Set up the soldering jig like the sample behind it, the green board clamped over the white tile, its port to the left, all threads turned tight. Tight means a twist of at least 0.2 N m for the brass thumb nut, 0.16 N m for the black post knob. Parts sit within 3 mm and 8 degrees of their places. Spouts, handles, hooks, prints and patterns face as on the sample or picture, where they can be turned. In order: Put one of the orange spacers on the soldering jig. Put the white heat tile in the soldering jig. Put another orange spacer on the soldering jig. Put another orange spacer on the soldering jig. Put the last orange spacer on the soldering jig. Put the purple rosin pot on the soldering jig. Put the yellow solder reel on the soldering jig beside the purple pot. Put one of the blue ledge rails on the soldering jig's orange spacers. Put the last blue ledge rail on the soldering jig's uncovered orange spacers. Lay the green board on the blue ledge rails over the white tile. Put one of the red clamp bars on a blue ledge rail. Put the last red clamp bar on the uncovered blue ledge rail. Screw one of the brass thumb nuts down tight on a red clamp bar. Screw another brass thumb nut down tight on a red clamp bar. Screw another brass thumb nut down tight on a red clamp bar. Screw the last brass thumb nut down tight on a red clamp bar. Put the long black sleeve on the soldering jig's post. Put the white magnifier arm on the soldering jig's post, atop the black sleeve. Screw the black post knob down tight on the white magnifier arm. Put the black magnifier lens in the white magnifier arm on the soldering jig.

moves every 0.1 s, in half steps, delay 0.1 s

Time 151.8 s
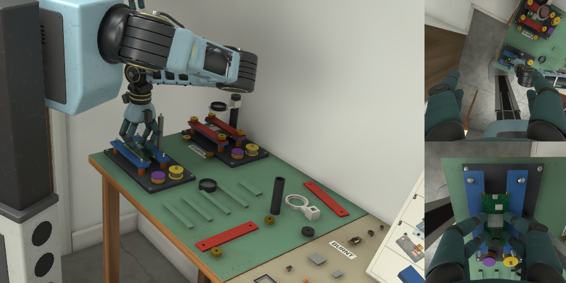C527 R462675583500600500579500561024t518480631i519520631m481520631r481480631e522601540 L442581612500600500586500449112t519566631i519434631m481434631r481566631e367539616

hold
hold
R500500497
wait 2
Rt500511496i500483494m500484494r500514495
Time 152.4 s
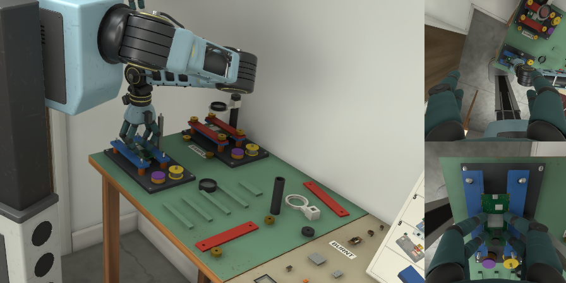C527 R462676583500600500579500561024t518480631i519520631m481520631r481480631e522601540 L442581612500600500586500449112t519566631i519434631m481434631r481566631e367539616

Rt500504498i500492497m500493497r500506498
Rt500496499i500502499m500503499r500497500
Rt500493500i500506500m500506500r500493500
Rt501492500i500507500m500507500r500493500
Rt501492501r500492501
Ri500505501m500505501r500496501
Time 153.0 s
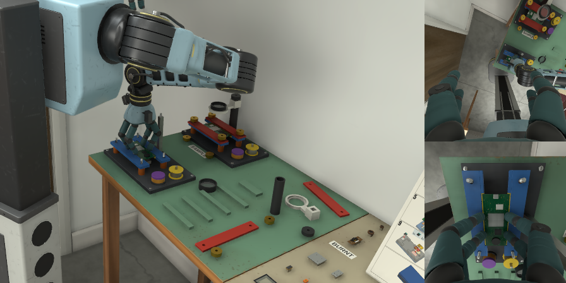C527 R462676583500600500579500561033t519474631i519524631m481524631r481475631e522601540 L442581612500600500586500449112t519566631i519434631m481434631r481566631e367539616

Rt500498500i500504500m500502500
Ri500502500
Rt500501500
Rt500502500m500499500
Ri500499500
hold
